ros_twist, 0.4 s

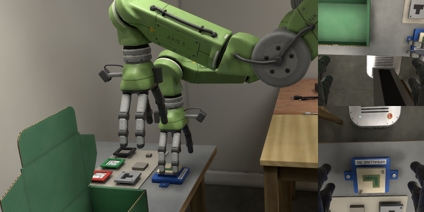R 360 -39 58, 0 0 -100, 0 100 0, 126, tips 18 -73 147, 18 72 147, -18 72 147, -18 -72 147. L 352 175 217, 0 0 -100, 0 -100 0, 126, tips 18 74 147, 18 -74 147, -18 -74 147, -18 74 147. Base. Camera 18 953 495, 35 -90 -26, -94 -33 -9

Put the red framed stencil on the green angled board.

right_twist: {linear: {x: 0.077, y: 0.019, z: 0.015}, angular: {x: 0.00, y: 0.00, z: 0.29}}
right_gripper: {position: 0.111}
right_thumb: {thumb_x: 0.000, thumb_y: 0.030, thumb_z: 0.000}
right_index: {index_x: 0.000, index_y: -0.028, index_z: 0.000}
right_middle: {middle_x: 0.000, middle_y: -0.025, middle_z: 0.000}
right_ring: {ring_x: 0.000, ring_y: 0.025, ring_z: 0.000}
left_twist: {linear: {x: -0.001, y: 0.000, z: 0.000}, angular: {x: 0.00, y: 0.00, z: 0.00}}
left_gripper: {position: 0.126}
left_thumb: {thumb_x: 0.000, thumb_y: 0.000, thumb_z: 0.000}
left_index: {index_x: 0.000, index_y: 0.000, index_z: 0.000}
left_middle: {middle_x: 0.000, middle_y: 0.000, middle_z: 0.000}
left_ring: {ring_x: 0.000, ring_y: 0.000, ring_z: 0.000}
cmd_vel: {linear: {x: 0.000, y: 0.000}, angular: {z: 0.000}}
